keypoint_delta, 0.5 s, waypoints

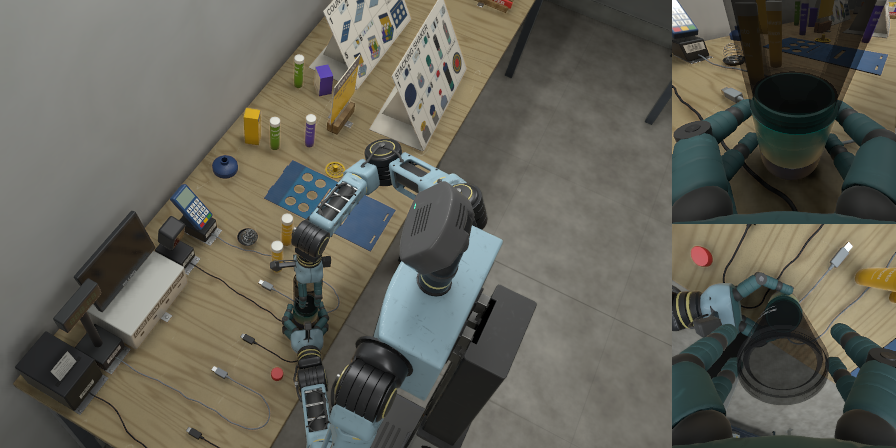R 41 1547 817, 0 100 0, -16 0 99, 85, tips 19 -50 131, 19 51 131, -19 51 131, -19 -51 131. L 36 1695 813, -12 26 96, 99 0 13, 65, tips 19 48 131, 19 -33 131, -19 -33 131, -19 48 131. Base. Camera 1737, 6 84 54, 100 -7 0

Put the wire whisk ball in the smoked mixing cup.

R500500500499500504502500495t500500500m500500500r500500500 L499500500481499497524499504t500459492i500551473m500551473r500441481 B500499500
